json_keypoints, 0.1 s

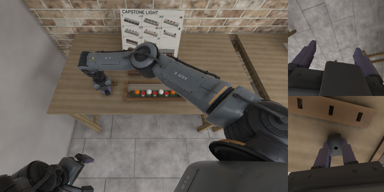R 634 -212 865, 0 -1 -100, -50 -87 0, 29. L 340 121 1077, 0 0 -100, 20 -98 0, 94. Base. Head -52 63. Camera 199 -50 1568, 28 -36 -89, -79 -62 0
{"right": {"points": [633.4, -210.9, 985.2, 645.8, -190.6, 865.1, 621.6, -232.9, 865.3]}, "left": {"points": [340.3, 120.8, 1197.0, 351.2, 64.7, 1077.1, 328.9, 176.5, 1076.9]}, "base": [0.0, 0.0, 0.000], "head": [-0.906, 1.100]}

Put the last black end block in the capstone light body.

{"right": {"points": [633.8, -210.6, 1003.7, 639.1, -202.8, 883.6, 629.1, -220.1, 883.7]}, "base": [-0.1, -0.1, 0.000], "head": [-0.904, 1.100]}
